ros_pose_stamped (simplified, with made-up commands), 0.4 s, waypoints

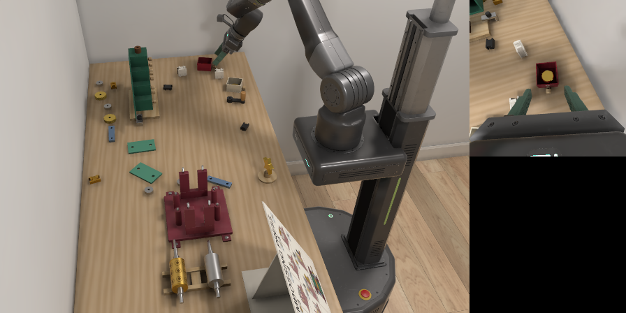R 352 -599 52, 56 -15 -82, -26 -97 0, 66. Base. Camera 627 1134 1097, -15 -73 -67, -98 19 2
pose: {position: {x: 0.3525, y: -0.5986, z: 0.0524}, orientation: {x: 0.945, y: -0.126, z: 0.300, w: 0.039}}
gripper: {position: 0.0662}
base: {forward: 0.0000, left: 0.0000, turn_left: 0.000}

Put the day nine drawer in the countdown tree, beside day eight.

pose: {position: {x: 0.3752, y: -0.6048, z: 0.0200}, orientation: {x: 0.945, y: -0.126, z: 0.300, w: 0.039}}
base: {forward: 0.0000, left: -0.0001, turn_left: 0.000}
